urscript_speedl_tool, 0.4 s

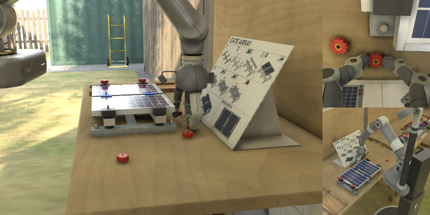R 90 324 1089, 0 100 0, -14 0 99, 22, tips 0 -25 175, 30 107 170, 0 21 177, -30 111 168. Base. Camera 348, 0 25 97, 100 1 0

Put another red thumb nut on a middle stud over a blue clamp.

speedl(in_tool([0.000, 0.000, -0.022, 0.00, 0.00, 0.00]), a=5)
rq_move(242)
set_thumb([0.000, 0.000, 0.000])
set_index([0.000, -0.011, 0.006])
set_middle([0.000, -0.005, 0.001])
set_ring([0.000, -0.011, 0.007])
set_base([0.000, 0.000, 0.000])
